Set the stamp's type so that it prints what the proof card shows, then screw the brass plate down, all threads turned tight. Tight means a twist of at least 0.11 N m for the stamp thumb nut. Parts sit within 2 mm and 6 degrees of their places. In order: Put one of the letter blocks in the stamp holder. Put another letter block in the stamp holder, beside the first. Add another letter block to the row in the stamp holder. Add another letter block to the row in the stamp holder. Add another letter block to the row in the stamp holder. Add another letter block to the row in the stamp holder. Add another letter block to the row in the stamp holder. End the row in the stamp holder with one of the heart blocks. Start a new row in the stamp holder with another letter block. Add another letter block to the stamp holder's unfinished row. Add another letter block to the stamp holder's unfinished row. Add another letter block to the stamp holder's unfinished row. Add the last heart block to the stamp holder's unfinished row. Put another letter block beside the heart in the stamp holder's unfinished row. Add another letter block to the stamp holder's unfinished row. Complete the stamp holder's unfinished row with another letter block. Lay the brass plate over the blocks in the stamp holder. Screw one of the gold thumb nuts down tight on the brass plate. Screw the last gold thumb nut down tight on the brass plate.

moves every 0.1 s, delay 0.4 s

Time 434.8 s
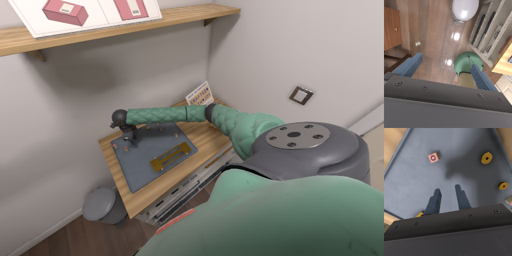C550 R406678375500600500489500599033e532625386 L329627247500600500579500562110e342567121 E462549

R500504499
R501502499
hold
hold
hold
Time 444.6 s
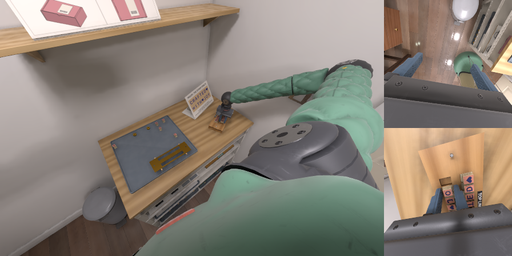C550 R559687428500600500413500549027e644561365 L328627247500600500579500562110e340568121 E462549

R479485493
R464490489500501500500
R452496486
R444498483500501500500
R439499481500502500500e471531522
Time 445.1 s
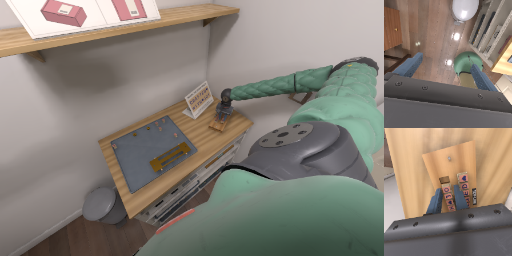C550 R556680427500600500413500549027e645559365 L328627247500600500579500562110e340568121 E462549

R438498482e467532523
R436498482500502500500
R438499480500503500500
R437499480500503501500
R436498481500503501500
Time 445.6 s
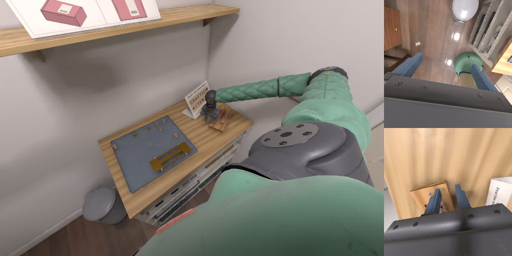C550 R528678419500600500414500551033e636570372 L328627247500600500579500562110e340568121 E462549

R438498482500503500500
R438499481501503500500
R437499480500503500500e443529517
R437499481500503500500
R438499482500503500500
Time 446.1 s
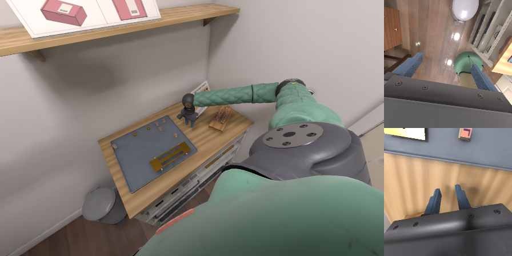C550 R494678410500600499417500556033e616588383 L328627247500600500579500562110e340567121 E462549

R438499481500503501500
R438499482501503501500
R438499482501503500500
R439499481500503500500
R437498481500503501500e433515500
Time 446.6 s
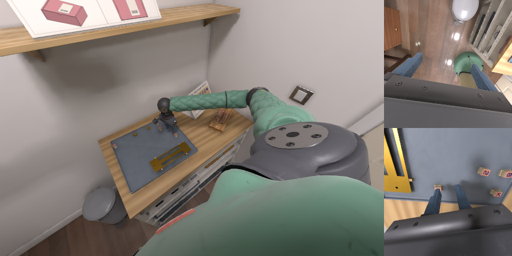C550 R459678400500600499420501560033e587604391 L329627247500600500579500562110e341567121 E462549

R437498482500503501500e433512497
R439498482500503500500e434510494
R439498482
R439499482501502501500
R439499482501502501500
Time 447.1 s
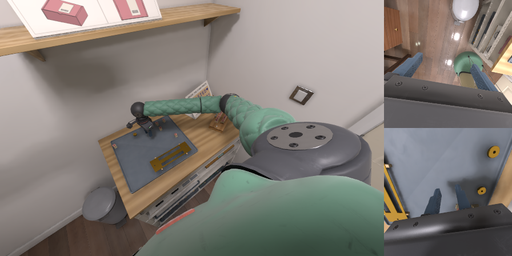C550 R425678390500600500424500565033e555614392 L329627247500600500579500562110e341567121 E462549

R440498482500502501500
R445499483
R455501486
R468503491501501501500
R482506495
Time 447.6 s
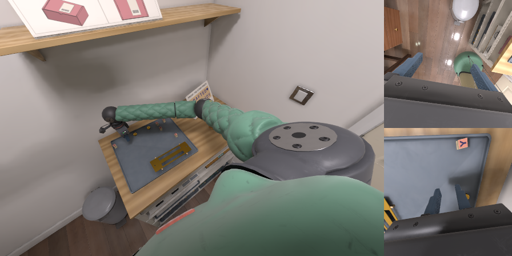C550 R391678381501600500427501568033e521618388 L330627247500600500579500562110e342567121 E462549

R492507497
R499505499
R501502500
R501500500500500500500
hold
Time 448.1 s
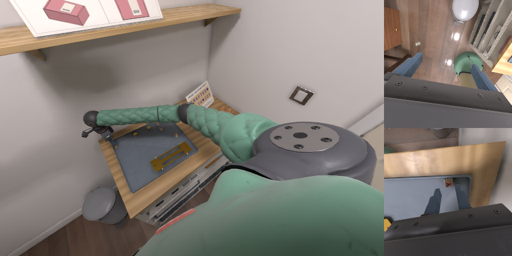C550 R372681375500600500428500569033e500619380 L330627247500600500579500562110e342567121 E462549

hold
hold
hold
hold
R503498501
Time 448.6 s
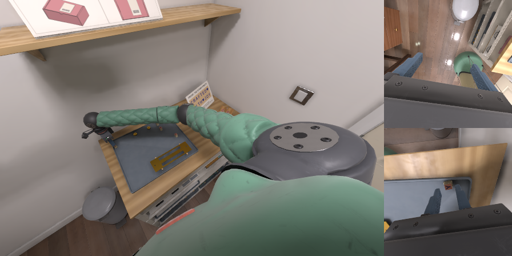C550 R371682375500600500428500569033e498620379 L330627247500600500579500562110e342567121 E462549

hold
hold
hold
R502502500
R502507500
R502513500
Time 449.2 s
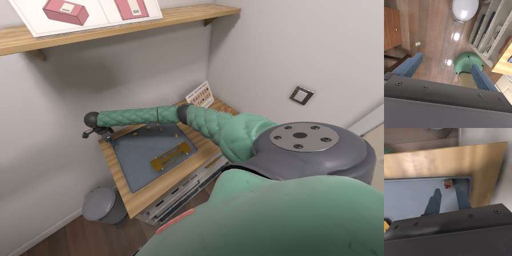C550 R372682376500600500428500569033e499620379 L330627247500600500579500562110e342567121 E462549

R501516500500500500495
R501515500e492502494
R501509500
R501504500
hold
hold
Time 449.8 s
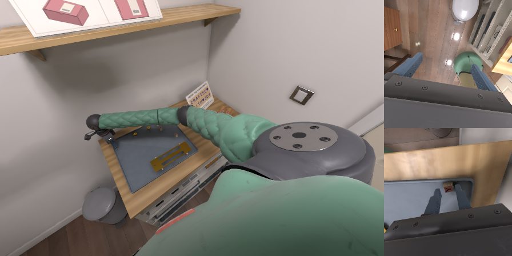C550 R372688376500600500428500569033e499622378 L330627247500600500579500562110e342567121 E462549

R502498500500500500481
hold
hold
hold
hold
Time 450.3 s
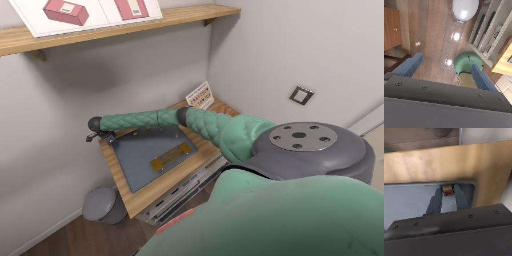C550 R372691376500600500428500569028e498622378 L330627247500600500579500562110e342567121 E462549

hold
R501494499
R501489499
R502478500 Le500508501
R505469501
R512468503500502500500 L502498496
R521475505500504500500
R535485509500506500500
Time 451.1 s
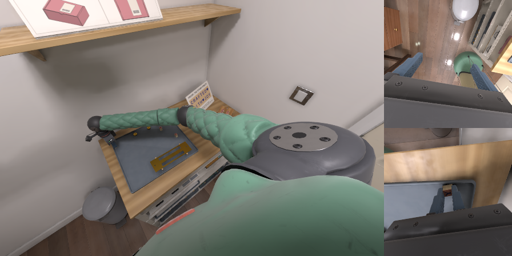C550 R372689376500600500428500569018e499621378 L330627247500600500579500562110e342567121 E462549

R548494512500510500500
R558498514499515500500
R562498516499519500500
R562499516500523500500e554504507
R562500516500527500500
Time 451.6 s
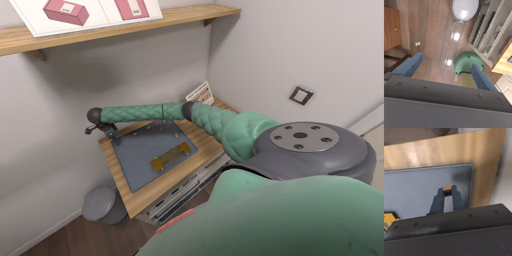C550 R381676378500600500432500573018e508618384 L330627247500600500579500562110e342568121 E462549

R562500516499530499500
R564500516499533499500
R564499516500534500500
R563499516500534500500
R564499517500535500500
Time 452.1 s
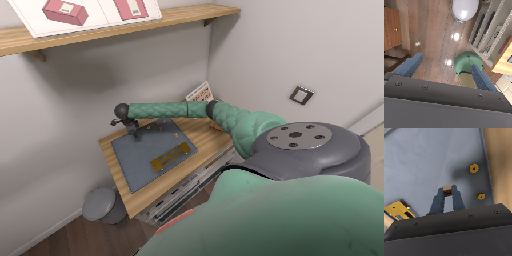C550 R413676386499600500465499594018e540621388 L330627246500600500579500562110e342568120 E462549

R564499517500535499500e554492492
R563499516500535499500e553489491
R563499516500535500500e553487489
R564500516500535500500
R565499517499535500500
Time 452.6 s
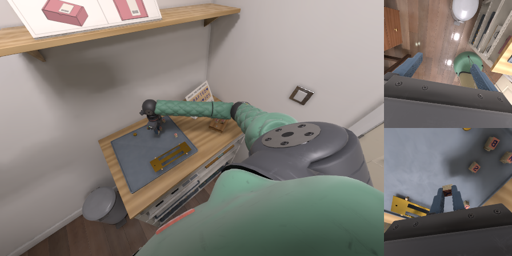C550 R447676395499600500528500596018e573622385 L329627246500600500579500562110e341568120 E462549

R563499516499534500500
R562500516500535500500
R563500516500535500500
R562499516500533500500
R563499516500532500500
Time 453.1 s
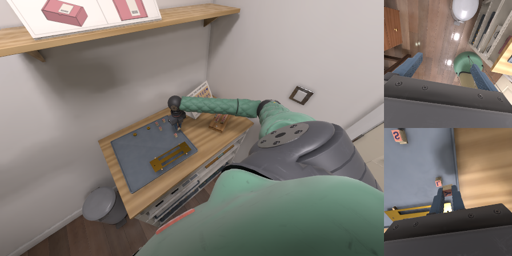C550 R481676404500600500581500558018e605613378 L329627246500600500579500562110e341568120 E462549

R564499516500531499500e536455489
R564499516500527500500e532450490
R562498516500523500500e528449490
R561498516500519500500
R558499515500515500500
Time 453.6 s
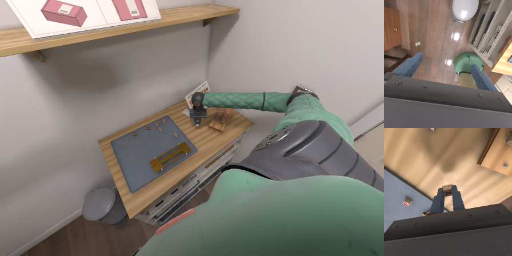C550 R514676413500600500600500498018e630594370 L328627246500600500579500562110e340568121 E462549

R547501511500511500500
R535503508500507500500
R521505504500503500500
R510506502
R504505500500501499500
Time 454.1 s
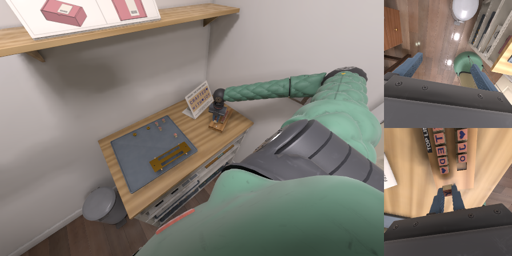C550 R547676421500600500591500458018e645564364 L328627247500600500579500562110e340568121 E462549

hold
R500499498
hold
hold
L500499497
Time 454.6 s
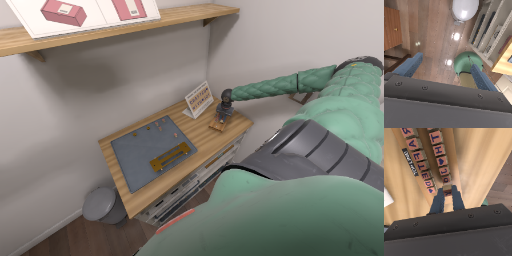C550 R557679424500600500587500451018e646558363 L328627247500600500579500562110e340568121 E462549

hold
hold
hold
hold
hold
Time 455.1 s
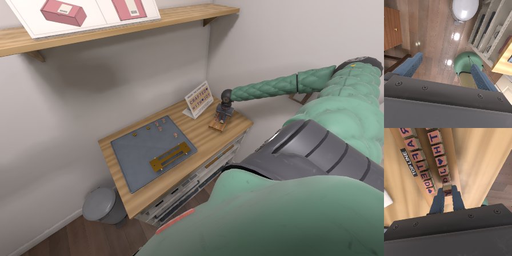C550 R557679424500600500587499451018e646558363 L328627247500600500579500562110e340568121 E462549

R499499498
hold
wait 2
R500501499
R501505499
R501508499
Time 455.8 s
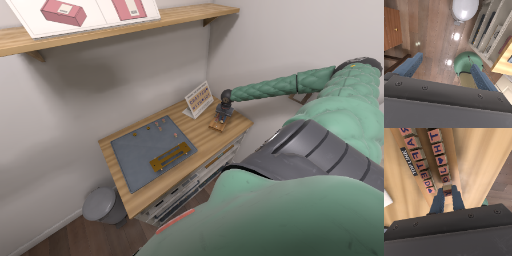C550 R557679424500600500587499451018e646558363 L328627247500600500579500562110e340568121 E462549

R500508499
R500507499
R500505499
R500503499
R501503499
R501504499
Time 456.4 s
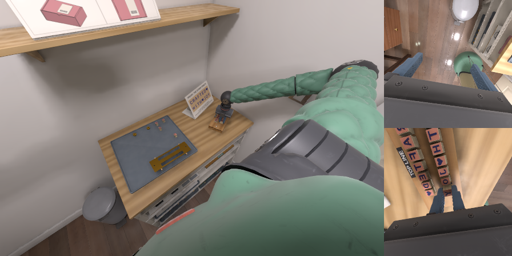C550 R557683424500600499587499451018e646561363 L328627247500600500579500562110e340568121 E462549

R500503499
R500501499
hold
hold
R500499499500499500510
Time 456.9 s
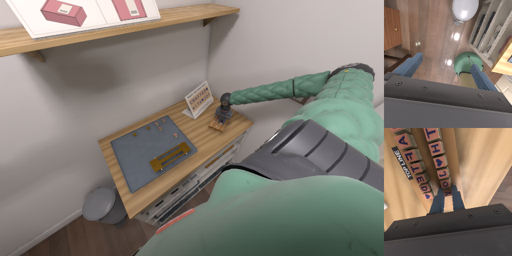C550 R557686424500600500587500451018e645564363 L328627247500600500579500562110e340568121 E462549

R500499499500499500509
hold
hold
R501497499
R501495499 L501499497
R500490499
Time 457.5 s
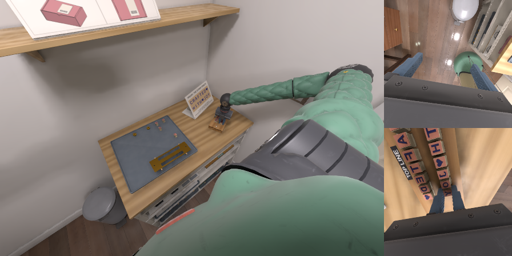C550 R557687424500600500588499452026e645564364 L328627247500600500579500562110e340568121 E462549

R499484498
R496481495501495500540
R489482491500489500540
R479487484500481501540
R470494476500472501540
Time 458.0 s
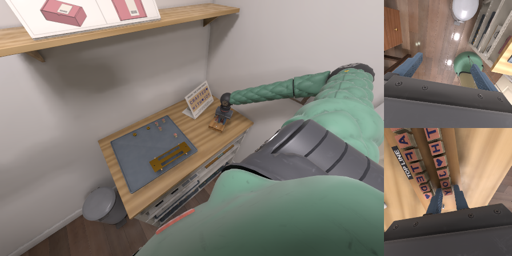C550 R557685424500600500588499452027e645563363 L328627247500600500579500562110e340568121 E462549

R462498470500465500531
R455498466500461500500
R453498464500460500500
R452499463500460500500
R452499463500460500500
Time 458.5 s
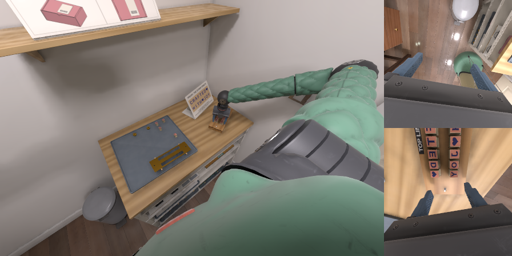C550 R548678417500600500598500478079e645562364 L328627247500600500579500562110e340568121 E462549

R453499464500461500500
R453499464500461500500
R454499464500461500500e468542510
R454499464500461500500
R453499464500460500500
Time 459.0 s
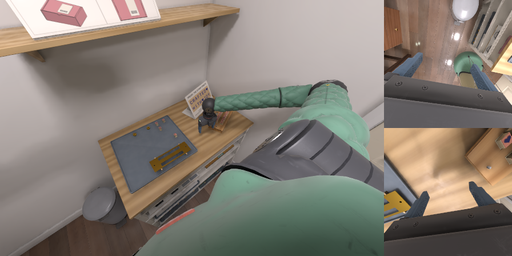C550 R523678399500600500587500550092e639583366 L328627247500600500579500562110e340568121 E462549

R454499464500460500500
R453499464499460500500
R455499465499462500500
R457500466500462500500
R462502471500465501500
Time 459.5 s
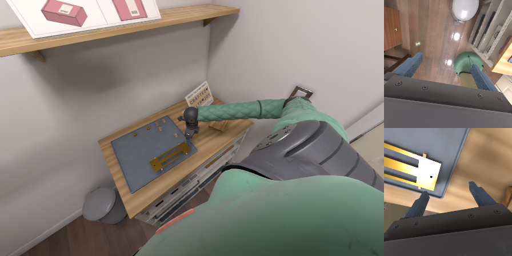C550 R498678380500600500530500595092e622605371 L328627247500600500579500562110e340568121 E462549

R470505477500471501500
R482509485500480500500
R491512491500489500500
R497512496500496500500
R500508499500499501500
